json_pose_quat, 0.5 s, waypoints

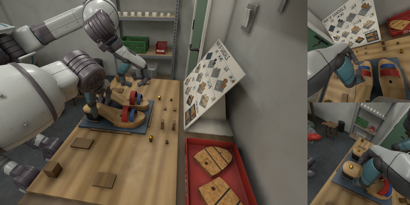R 640 22 85, -16 1 -99, -7 100 2, 51, tips 21 20 153, 30 92 154, 5 92 154. L 759 128 134, -8 -5 -100, -88 -46 10, 9, tips 24 -37 133, 26 -79 135, 8 -54 93. Base. Camera 949 -414 463, -15 79 -59, 98 19 0
{"right": {"position": [0.640, 0.022, 0.085], "rotation": [0.083, 0.034, -0.996, -0.008], "gripper": 0.051, "thumb": [0.021, 0.020, 0.153], "index": [0.030, 0.092, 0.154], "middle": [0.005, 0.092, 0.154]}, "left": {"position": [0.759, 0.128, 0.134], "rotation": [0.042, 0.853, -0.520, -0.024], "gripper": 0.009, "thumb": [0.024, -0.037, 0.133], "index": [0.026, -0.079, 0.135], "middle": [0.008, -0.054, 0.093]}, "base": [0.000, 0.000, 0.000]}

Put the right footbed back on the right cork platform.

{"right": {"position": [0.640, 0.022, 0.083], "rotation": [0.081, 0.032, -0.996, -0.007], "gripper": 0.038, "thumb": [0.022, 0.031, 0.152], "index": [0.030, 0.085, 0.153], "middle": [0.005, 0.088, 0.153]}, "left": {"position": [0.776, 0.146, 0.124], "middle": [0.009, -0.054, 0.093]}}
